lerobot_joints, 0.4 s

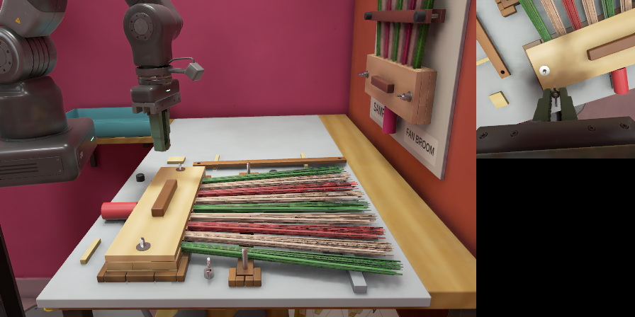R joints 23 35 113 -1 32 4, 362 -198 113, 0 0 -100, -44 -90 1, 13. Torso joints 508. Base. Camera 406 -969 349, 13 93 -34, 99 -15 -4
{"j1.pos": 22.6, "j2.pos": 35.1, "j3.pos": 113.0, "j4.pos": -0.7, "j5.pos": 32.0, "j6.pos": 4.0, "grip.pos": 12, "t1.pos": 508.0, "forward.pos": 0.0, "left.pos": 0.0, "turn_left.pos": 0.0}

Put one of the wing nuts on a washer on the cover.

{"j1.pos": 20.6, "j2.pos": 38.7, "j3.pos": 108.1, "j4.pos": 0.1, "j5.pos": 33.1, "j6.pos": 4.6, "grip.pos": 0, "t1.pos": 508.1, "forward.pos": 0.0, "left.pos": -0.1, "turn_left.pos": 0.0}
